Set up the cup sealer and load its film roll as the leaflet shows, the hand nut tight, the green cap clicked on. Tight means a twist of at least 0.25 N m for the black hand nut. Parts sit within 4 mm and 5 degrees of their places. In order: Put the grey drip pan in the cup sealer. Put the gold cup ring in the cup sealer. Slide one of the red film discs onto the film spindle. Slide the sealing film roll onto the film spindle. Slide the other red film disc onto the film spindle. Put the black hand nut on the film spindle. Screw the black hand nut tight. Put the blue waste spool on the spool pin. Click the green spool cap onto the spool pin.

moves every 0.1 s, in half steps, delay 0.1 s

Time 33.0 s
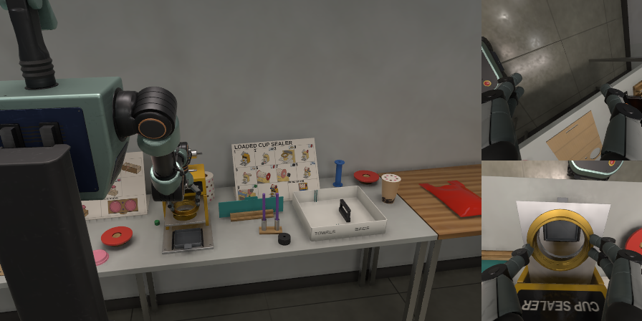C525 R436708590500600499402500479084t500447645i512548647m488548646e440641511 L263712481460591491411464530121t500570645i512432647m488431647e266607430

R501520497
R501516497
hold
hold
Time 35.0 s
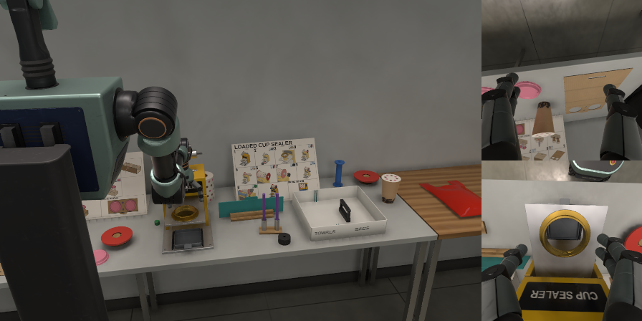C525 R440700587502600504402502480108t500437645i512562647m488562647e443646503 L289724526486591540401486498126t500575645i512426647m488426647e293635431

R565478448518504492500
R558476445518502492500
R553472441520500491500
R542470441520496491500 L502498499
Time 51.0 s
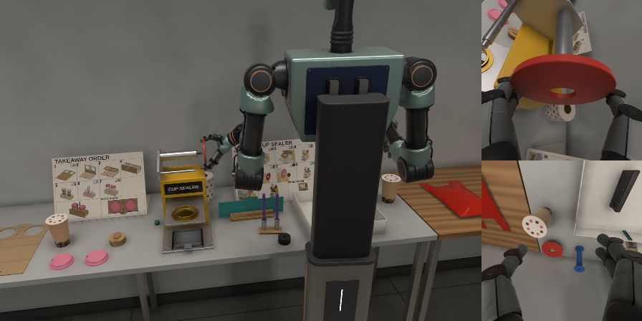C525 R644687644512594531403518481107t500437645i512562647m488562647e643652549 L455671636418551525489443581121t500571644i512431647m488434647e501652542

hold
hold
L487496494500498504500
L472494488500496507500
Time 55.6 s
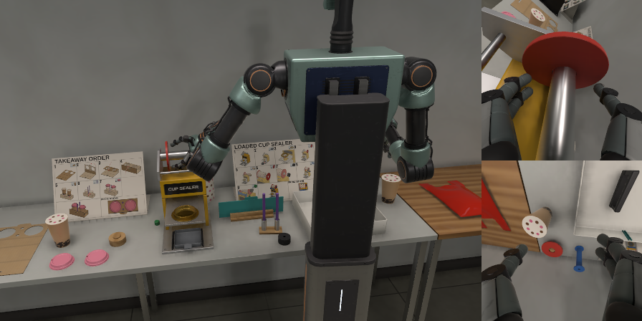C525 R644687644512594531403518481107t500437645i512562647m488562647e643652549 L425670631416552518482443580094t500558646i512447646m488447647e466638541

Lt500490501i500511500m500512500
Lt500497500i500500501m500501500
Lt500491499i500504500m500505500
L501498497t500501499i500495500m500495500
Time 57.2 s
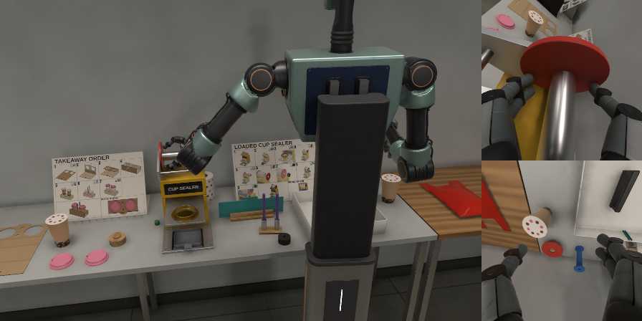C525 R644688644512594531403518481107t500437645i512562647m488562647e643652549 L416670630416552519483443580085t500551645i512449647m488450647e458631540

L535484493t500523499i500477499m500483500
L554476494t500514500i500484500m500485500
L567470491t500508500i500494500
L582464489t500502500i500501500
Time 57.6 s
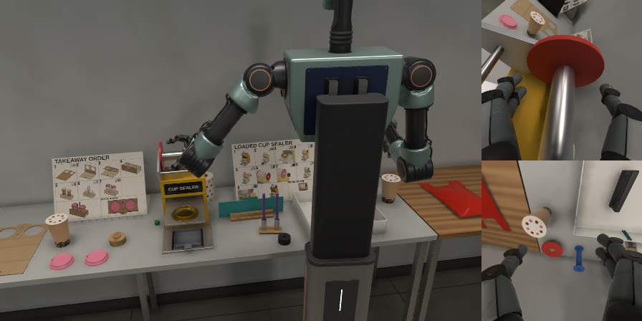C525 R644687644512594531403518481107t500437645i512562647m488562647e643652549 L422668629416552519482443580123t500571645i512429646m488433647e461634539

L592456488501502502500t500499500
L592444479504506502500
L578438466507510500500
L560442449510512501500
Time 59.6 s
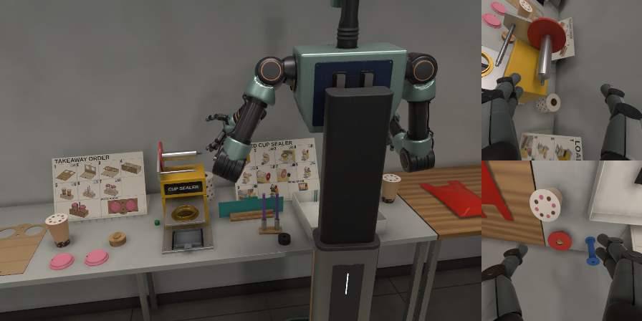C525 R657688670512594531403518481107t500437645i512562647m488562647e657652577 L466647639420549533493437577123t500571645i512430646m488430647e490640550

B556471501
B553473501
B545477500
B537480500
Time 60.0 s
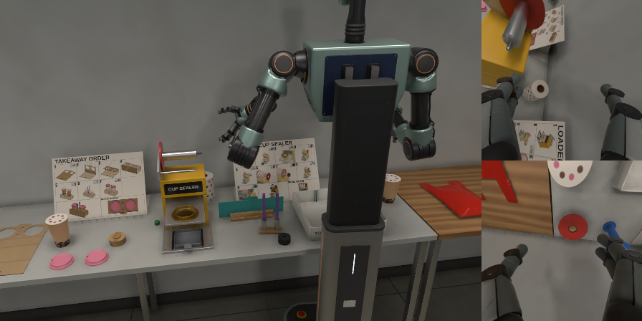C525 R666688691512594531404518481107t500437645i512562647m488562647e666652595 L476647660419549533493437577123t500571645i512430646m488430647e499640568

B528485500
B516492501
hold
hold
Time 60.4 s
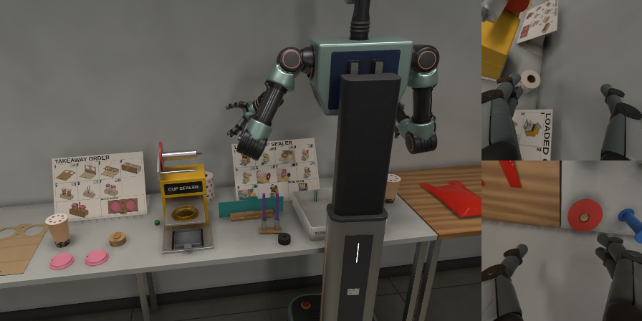C525 R673688704511594531403518481107t500437645i512562647m488562647e672652608 L483646673419549533493437577123t500571645i512430646m488430647e505640580

hold
hold
hold
hold
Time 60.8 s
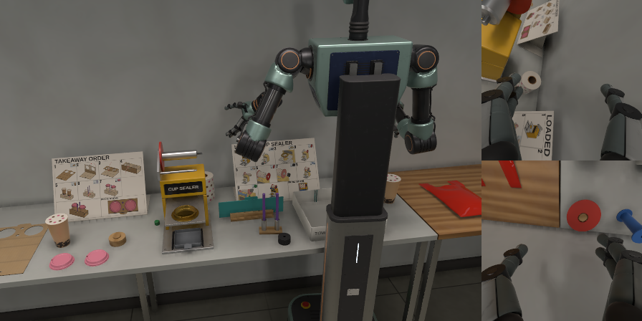C525 R672687702512594532404518481107t500437645i512562647m488562647e672652608 L482647671419549533492436577123t500571645i512430646m488430647e505640580

hold
hold
hold
hold
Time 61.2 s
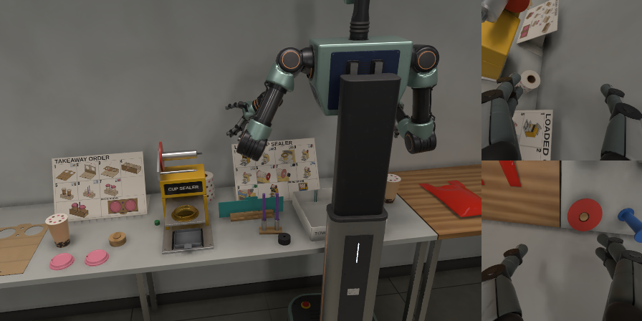C525 R673688704511594531404518481107t500437645i512562647m488562647e672652608 L482647672419549533492437577123t500571645i512430646m488430647e505640581

L497518506495502496500
L497540518490504492500
L490564527486506485500
L485584530482508478500
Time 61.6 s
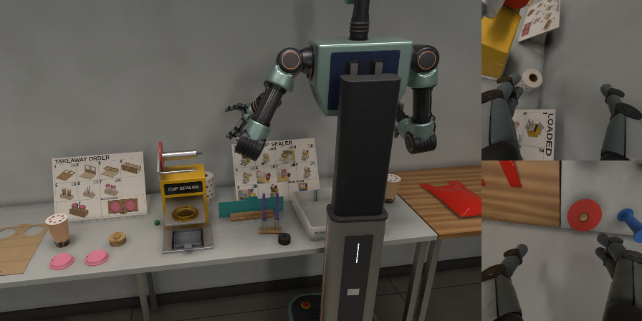C525 R672687703512594531404518481107t500437645i512562647m488562647e672652608 L482651674421553532492440579123t500571645i512430646m488430647e504640582

L476598526478504471500
L469604518476500467500
L461602509476494463500
L455596503478486459500
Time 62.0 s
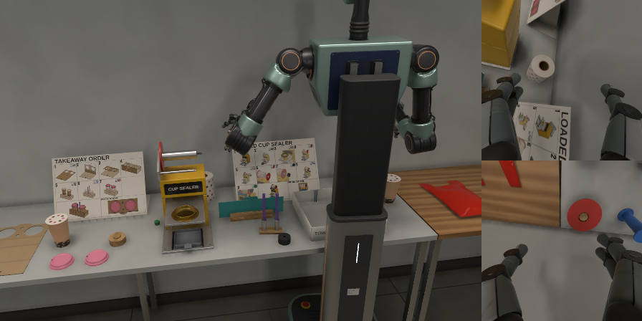C525 R672687704512594531404518481107t500437645i512562647m488562647e672652608 L477672679434571524484455588123t500571645i512430646m488430647e494636589

L447584496482478457500
L439572491485470455500
L437550491491462457500
L438534492496456458500
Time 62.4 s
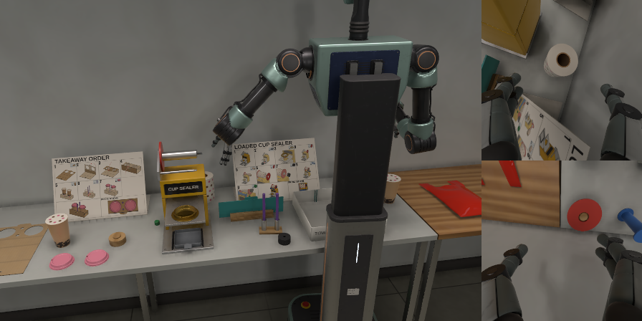C525 R672687704512594531404518481107t500437645i512562647m488562647e672652608 L464693679460592502455478587123t500571645i512430646m488430647e481626600

L441518498503454461500
L442508504507452464500
L447504508511454468500
L454506508513460474500
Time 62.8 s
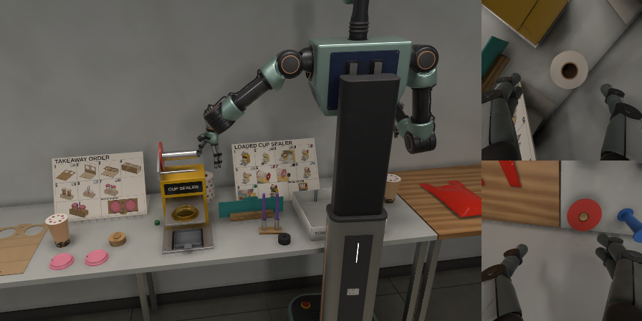C525 R672687703512594531404518481107t500437645i512562647m488562647e672652608 L453697678485599495427492568123t500571645i512430646m488430647e476620605

L471512506509472483500
L488518503504484491500
L500512500502494496500
L502502499
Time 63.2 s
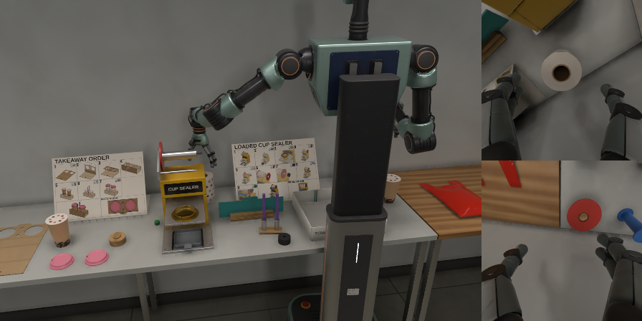C525 R672687703512594531404518481107t500437645i512562647m488562647e672652608 L446700680500600499413500550123t500571645i512430646m488430647e475619610

L502498496
hold
hold
hold
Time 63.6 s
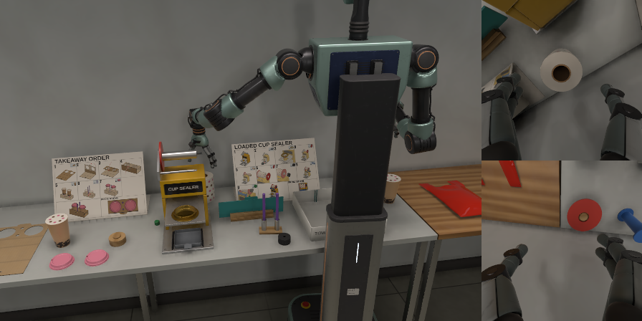C525 R672687703512594531404518481107t500437645i512562647m488562647e672652608 L446701680500600500413500550123t500571645i512430646m488430647e476620610

hold
hold
L503496498
hold
L503496498
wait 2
L502518499t500496500i500505500m500503500
L502542499t500495500m500504500
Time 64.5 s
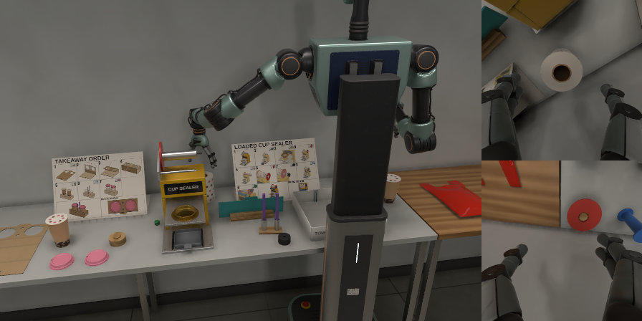C525 R672687703512594531404518481107t500437645i512562647m488562647e672652608 L446701680500600500413500550123t500571645i512430646m488430647e476620610

L504558500m500504500
L503562501t500498501i500502501m500501500
L502566499t500491503i500508502m500507502
L502562499t500499501i500503501m500501500
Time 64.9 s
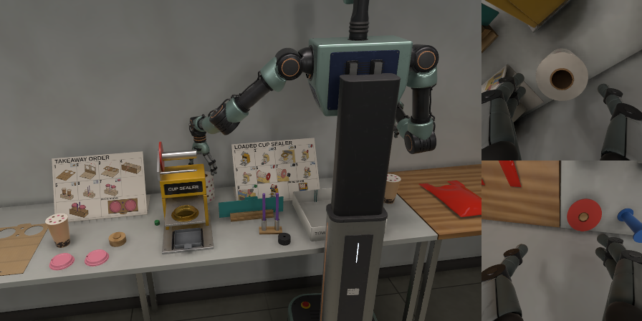C525 R672687704512594531404518481107t500437645i512562647m488562647e672652608 L446714681500600500413500550113t500566646i512436647m488434647e483628617

L502558499t500493501i500506501m500506501
L501548497t500505498i500496499m500498499
L502536496
L503528498
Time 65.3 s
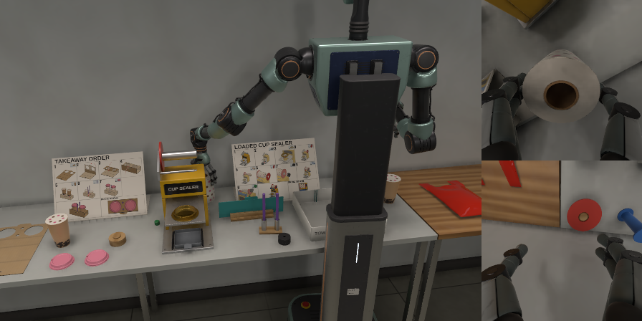C525 R672687704512594531404518481107t500437645i512562647m488562647e672652608 L446726681500600500413500550107t500563647i512439648m488438648e489631625

L502514499t500502499m500498499
hold
hold
hold
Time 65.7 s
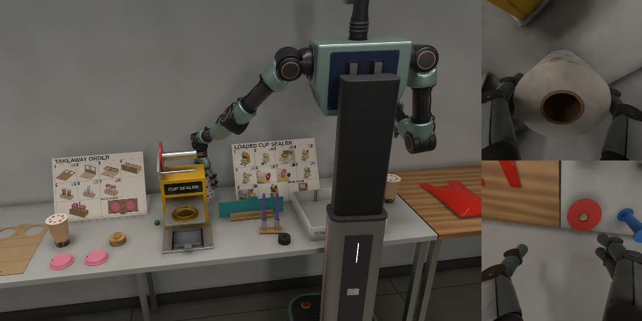C525 R672687704512594531404518481107t500437645i512562647m488562647e672652608 L446730681500600500413500550113t500566645i512436647m488435647e490631627

hold
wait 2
L499496498
hold
hold
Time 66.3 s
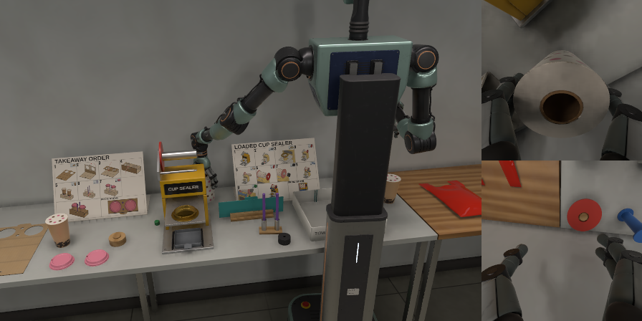C525 R672687703512594531404518481107t500437645i512562647m488562647e672652608 L446729681500600500413500550113t500566645i512436647m488435647e490631627

hold
Lt500493500i500504499m500505500
hold
Li500504500m500505500
Li500505500m500505500
Li500506500m500505500
Lt500499500m500505500
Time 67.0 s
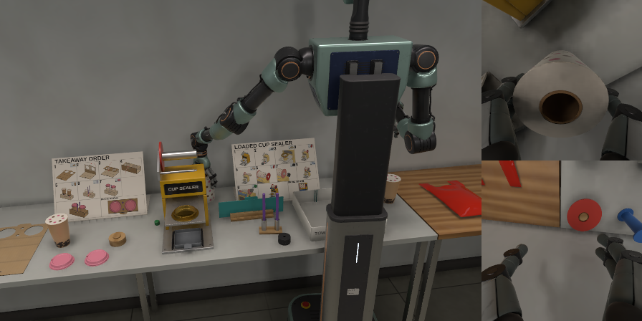C525 R672687704512594531404518481107t500437645i512562647m488562647e672652608 L446729681500600500413500550100t500559645i512442647m488442647e490631627

Lt500497500i500505500m500501500
Lt500497500i500500501
Lt500496500i500499500
Lt500496501i500505501m500505501
Lt500483501i500517500m500515501
Lt500471499i500527499m500526500
L502494499t500467497i500529498m500528499
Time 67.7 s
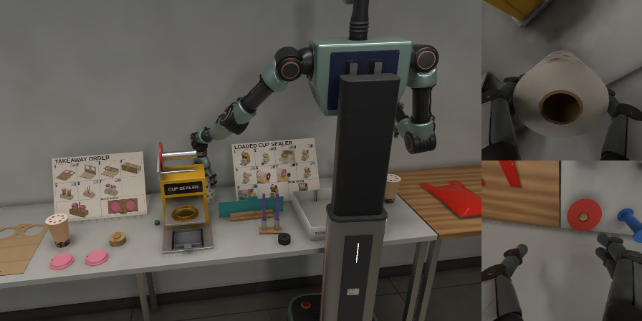C525 R672687703512594531404518481107t500437645i512562647m488562647e672652608 L446729681500600500413500550093t500555646i512445647m488444647e490631627

L502488499t500466496i500529498m500528498
L500480500
L499472498
L501462497i500529498
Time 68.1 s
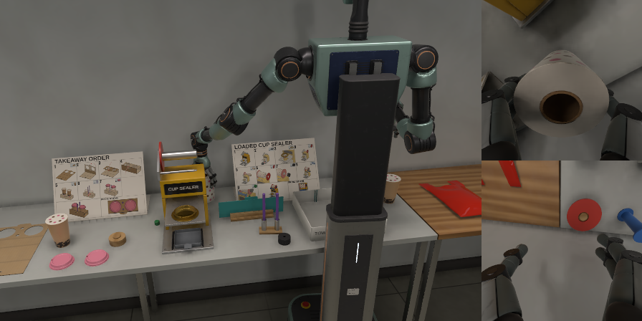C525 R672687704512594531404518481107t500437645i512562647m488562647e672652608 L446728681500600500413500550091t500555646i512446647m488446647e489631626

L503444498
L503430498499502503500
L507422496497504506500
L515424494490510515500
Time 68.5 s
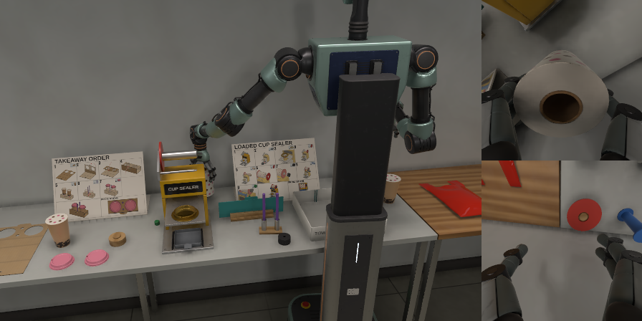C525 R672687704512594531404518481107t500437645i512562647m488562647e672652608 L446719681499600500413499550091t500554646i512446647m488446647e485629618

L524438490485516525500
L537446488480520537500
L543450486479522547500
L545450483481524551500
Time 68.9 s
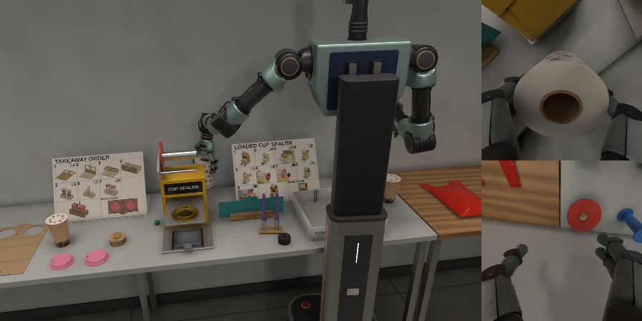C525 R672687704512594531404518481107t500437645i512562647m488562647e672652608 L450706679480598490420490560091t500554646i512446647m488446647e483628610

L546450480483522550500
L550450478486520548500
L552452479489518544500
L559454477489518541500
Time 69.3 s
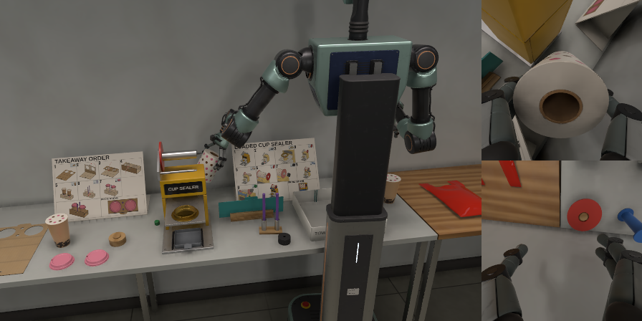C525 R672687704512594531404518481107t500437645i512562647m488562647e672652608 L458697675445582485438472574091t500554646i512446647m488445647e494638605

L563454477487516538500
L565456473486514536500
L567458468486512536500
L561460453483510535500
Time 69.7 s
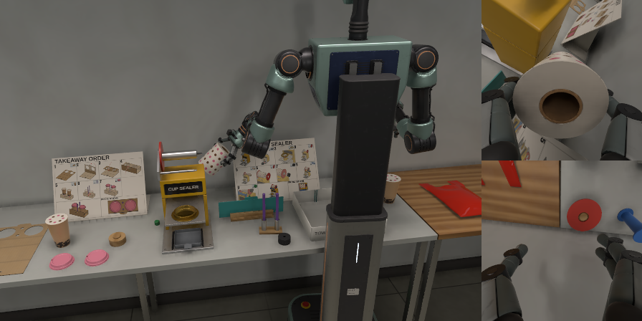C525 R672687704512594531404518481107t500437645i512562647m488562647e672652608 L472687669421560487459465584091t500554646i512446647m488445646e519649596

L551458437479508540500
L542458425475506545500
R501498497 L536456412473506548500
L526456406471508549500
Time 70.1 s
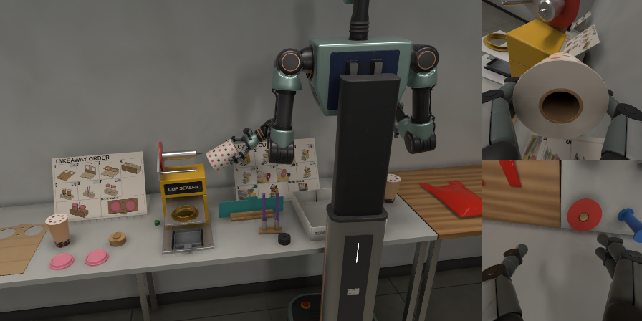C525 R672687704512594531404518481107t500437645i512562647m488562647e672652608 L481679658409538485472468591091t500554646i512446647m488445646e535651587

L510456411472508547500
L492464431477506536500
L472476461487504521500
L470488485494502510500
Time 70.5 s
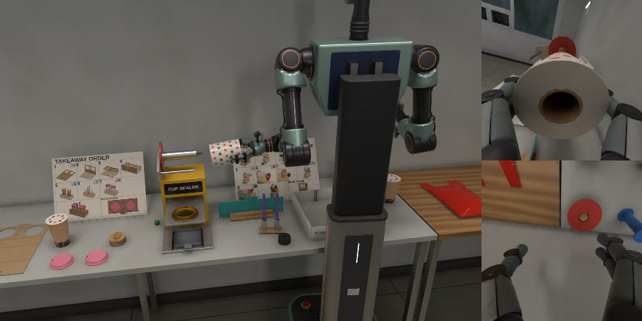C525 R673687703512594531404518481107t500437645i512562647m488562647e672652608 L484671640401505486486481597091t500554646i512446647m488445646e544645572

L484494496
hold
hold
hold
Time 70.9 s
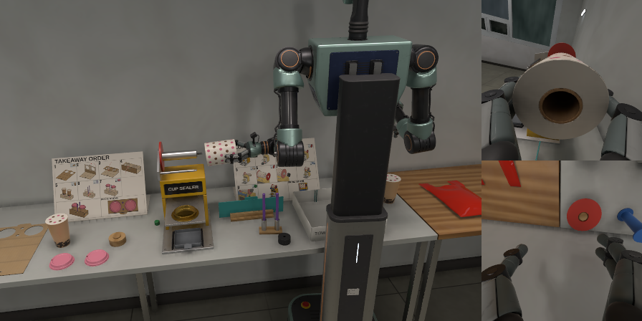C525 R672687704512594531404518481107t500437645i512562647m488562647e672652609 L480670638401501487487483598091t500554646i512446647m488445646e540645570

hold
L501496497500500504500
L499496498
L499496498501500502500
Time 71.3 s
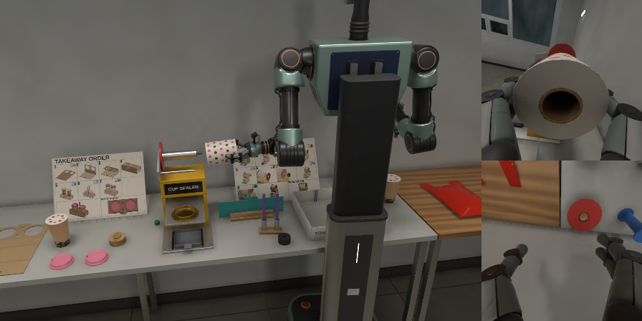C525 R672687704512594531404518481107t500437645i512562647m488562647e672652609 L480670638401500487487483598091t500554646i512446647m488445646e540645570

L502494499
hold
L495496496499500503500
L479496496500500507500
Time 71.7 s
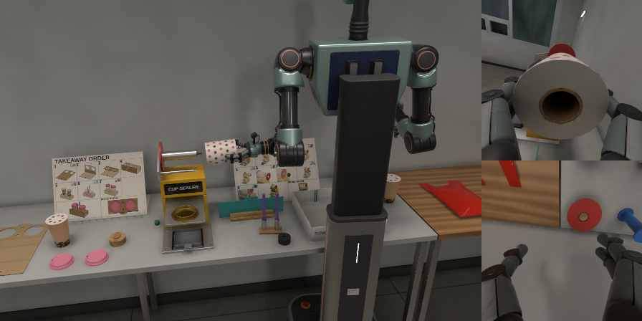C525 R672687704512594531404518481107t500437645i512562647m488562647e672652608 L480670638401500487487482598091t500554646i512446647m488445646e540645570

L469496495501498509500
L467498496500498507500
L469496495499500505500
L474494495
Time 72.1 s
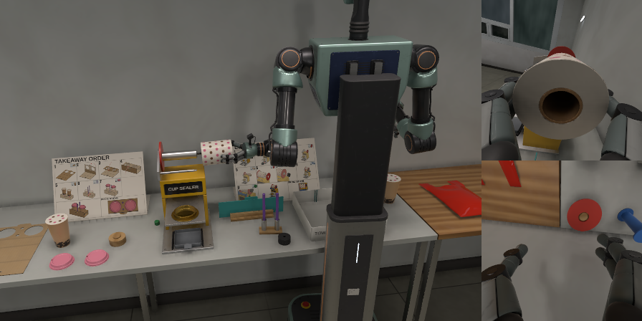C525 R672687704512594531404518481107t500437645i512562647m488562647e672652608 L473670638401496486487482598091t500554646i512446647m488445646e530644571

L478494494
L480496493
L471496494
L458496492
